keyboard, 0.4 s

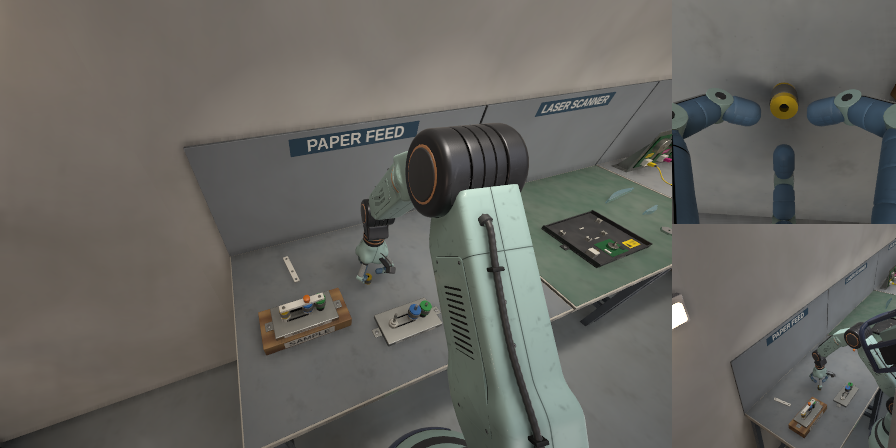R 105 661 496, 0 100 0, -100 0 5, 39, tips 0 -28 132, 24 14 132, -24 14 132. Base. Camera 1571, 0 67 74, 100 0 0

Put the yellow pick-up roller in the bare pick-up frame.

> f19
